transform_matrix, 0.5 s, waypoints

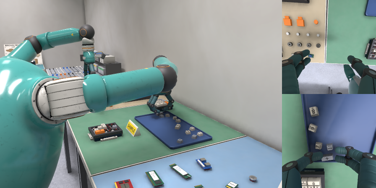R 642 -121 28, 0 -1 -100, -93 36 0, 27, tips 0 -22 130, 12 21 131, -12 21 131. L 473 186 171, 1 0 -100, -41 -91 0, 97, tips 0 58 145, 12 -57 146, -12 -57 147. Base. Camera -238 -799 417, 71 65 -26, 67 -74 -3
right matrix: -0.355 -0.935 -0.002 0.642 -0.935 0.355 -0.007 -0.121 0.007 0.000 -1.000 0.028; gripper: 0.027; thumb: 0.000 -0.022 0.130; index: 0.012 0.021 0.131; middle: -0.012 0.021 0.131
left matrix: 0.912 -0.410 0.005 0.473 -0.410 -0.912 -0.003 0.186 0.006 0.001 -1.000 0.171; gripper: 0.097; thumb: 0.000 0.058 0.145; index: 0.012 -0.057 0.146; middle: -0.012 -0.057 0.147
base: 0.000 0.000 0.000

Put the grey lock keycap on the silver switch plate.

right matrix: -0.347 -0.938 -0.002 0.640 -0.938 0.347 -0.007 -0.120 0.008 0.000 -1.000 0.010; gripper: 0.012; thumb: 0.000 -0.015 0.130; index: 0.012 0.013 0.131; middle: -0.012 0.013 0.131
left gripper: 0.098; thumb: 0.000 0.058 0.146
